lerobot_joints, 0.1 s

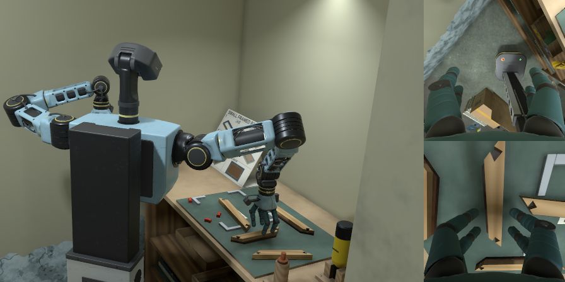R joints 0 114 -38 125 -89 46 164, 302 -421 53, 0 0 -100, 73 68 0, 49, tips 19 -33 131, 19 33 131, -19 33 131, -19 -33 131. L joints 94 72 -70 133 -72 106 -26, 333 240 280, 0 0 -100, 0 -100 0, 112, tips 19 66 131, 19 -66 131, -19 -66 131, -19 66 131. Torso joints 720. Base. Camera -1313 -617 886, 92 23 -30, 26 -96 6
{"right_j1.pos": -0.2, "right_j2.pos": 114.4, "right_j3.pos": -37.9, "right_j4.pos": 125.4, "right_j5.pos": -89.2, "right_j6.pos": 45.8, "right_j7.pos": 163.8, "right_grip.pos": 44, "right_thumb_x.pos": 18.6, "right_thumb_y.pos": -32.8, "right_thumb_z.pos": 131.2, "right_index_x.pos": 18.6, "right_index_y.pos": 32.8, "right_index_z.pos": 131.2, "right_middle_x.pos": -18.6, "right_middle_y.pos": 32.8, "right_middle_z.pos": 131.2, "right_ring_x.pos": -18.6, "right_ring_y.pos": -33.1, "right_ring_z.pos": 131.2, "left_j1.pos": 94.2, "left_j2.pos": 71.7, "left_j3.pos": -70.1, "left_j4.pos": 132.9, "left_j5.pos": -72.2, "left_j6.pos": 106.4, "left_j7.pos": -26.0, "left_grip.pos": 100, "left_thumb_x.pos": 18.6, "left_thumb_y.pos": 66.1, "left_thumb_z.pos": 131.0, "left_index_x.pos": 18.6, "left_index_y.pos": -66.1, "left_index_z.pos": 131.0, "left_middle_x.pos": -18.6, "left_middle_y.pos": -66.1, "left_middle_z.pos": 131.0, "left_ring_x.pos": -18.6, "left_ring_y.pos": 66.2, "left_ring_z.pos": 131.0, "t1.pos": 720.4, "forward.pos": 0.0, "left.pos": 0.0, "turn_left.pos": 0.0}

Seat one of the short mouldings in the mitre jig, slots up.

{"right_j1.pos": 2.2, "right_j2.pos": 113.4, "right_j3.pos": -39.4, "right_j4.pos": 125.5, "right_j5.pos": -89.9, "right_j6.pos": 47.2, "right_j7.pos": 163.7, "right_grip.pos": 45, "right_thumb_x.pos": 18.6, "right_thumb_y.pos": -33.0, "right_thumb_z.pos": 131.3, "right_index_x.pos": 18.6, "right_index_y.pos": 33.2, "right_index_z.pos": 131.4, "right_middle_x.pos": -18.6, "right_middle_y.pos": 33.2, "right_middle_z.pos": 131.4, "right_ring_x.pos": -18.6, "right_ring_y.pos": -33.5, "right_ring_z.pos": 131.4, "left_j1.pos": 94.3, "left_j2.pos": 71.7, "left_j3.pos": -70.0, "left_j4.pos": 132.9, "left_j5.pos": -72.1, "left_j6.pos": 106.5, "left_j7.pos": -26.0, "left_grip.pos": 100, "left_thumb_x.pos": 18.6, "left_thumb_y.pos": 66.1, "left_thumb_z.pos": 131.0, "left_index_x.pos": 18.6, "left_index_y.pos": -66.1, "left_index_z.pos": 131.0, "left_middle_x.pos": -18.6, "left_middle_y.pos": -66.1, "left_middle_z.pos": 131.0, "left_ring_x.pos": -18.6, "left_ring_y.pos": 66.2, "left_ring_z.pos": 131.0, "t1.pos": 719.9, "forward.pos": 0.1, "left.pos": 0.0, "turn_left.pos": 0.0}
